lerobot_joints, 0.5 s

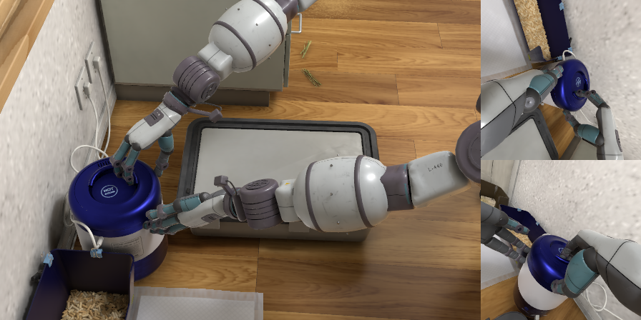R joints 60 56 -25 77 44 -22 23, 856 -603 248, 28 3 -96, 95 -14 28, 53, tips 22 22 153, 28 95 155, 6 97 152. L joints 98 -20 -83 27 -63 19 -127, 827 -513 274, -20 -98 -9, -71 8 70, 30, tips 72 -128 91, 36 -174 123, 3 -184 131. Torso joints 27. Camera 1369 351 1396, -45 -53 -72, -76 65 -1
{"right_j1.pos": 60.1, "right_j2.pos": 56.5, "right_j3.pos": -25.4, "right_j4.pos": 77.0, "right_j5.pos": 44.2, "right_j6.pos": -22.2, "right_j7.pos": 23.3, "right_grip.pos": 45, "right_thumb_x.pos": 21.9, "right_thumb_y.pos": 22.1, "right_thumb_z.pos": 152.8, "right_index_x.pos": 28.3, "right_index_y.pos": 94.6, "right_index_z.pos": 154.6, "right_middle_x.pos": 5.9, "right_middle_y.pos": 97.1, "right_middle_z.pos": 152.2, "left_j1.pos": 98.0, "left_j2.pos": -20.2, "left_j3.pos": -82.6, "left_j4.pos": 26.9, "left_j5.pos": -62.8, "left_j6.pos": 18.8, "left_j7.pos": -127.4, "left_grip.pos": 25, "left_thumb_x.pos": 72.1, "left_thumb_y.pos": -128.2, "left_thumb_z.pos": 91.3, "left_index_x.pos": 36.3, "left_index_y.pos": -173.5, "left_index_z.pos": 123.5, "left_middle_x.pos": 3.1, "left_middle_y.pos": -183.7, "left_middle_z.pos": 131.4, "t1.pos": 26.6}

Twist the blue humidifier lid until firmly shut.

{"right_j1.pos": 60.1, "right_j2.pos": 57.4, "right_j3.pos": -26.0, "right_j4.pos": 77.8, "right_j5.pos": 46.0, "right_j6.pos": -22.7, "right_j7.pos": 22.4, "right_grip.pos": 32, "right_thumb_x.pos": 25.9, "right_thumb_y.pos": 63.3, "right_thumb_z.pos": 140.5, "right_index_x.pos": 29.2, "right_index_y.pos": 62.2, "right_index_z.pos": 145.9, "right_middle_x.pos": 6.4, "right_middle_y.pos": 80.5, "right_middle_z.pos": 150.6, "left_j1.pos": 98.5, "left_j2.pos": -18.5, "left_j3.pos": -84.1, "left_j4.pos": 29.3, "left_j5.pos": -63.4, "left_j6.pos": 18.1, "left_j7.pos": -125.0, "left_grip.pos": 24, "left_thumb_x.pos": 72.1, "left_thumb_y.pos": -128.2, "left_thumb_z.pos": 91.3, "left_index_x.pos": 37.1, "left_index_y.pos": -174.5, "left_index_z.pos": 122.7, "left_middle_x.pos": 6.3, "left_middle_y.pos": -182.3, "left_middle_z.pos": 133.8, "t1.pos": 26.6}
